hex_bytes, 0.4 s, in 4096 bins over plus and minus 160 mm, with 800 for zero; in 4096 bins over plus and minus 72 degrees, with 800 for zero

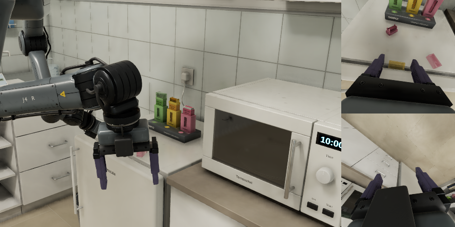R -76 362 663, 8 99 9, -99 9 -8, 94. L -229 561 1391, 58 60 55, 69 0 -73, 72. Base. Camera 615, 1 31 95, 100 -2 0

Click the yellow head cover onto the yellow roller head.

8008008008008008000006F67F692B8097FA7F45F4800800800
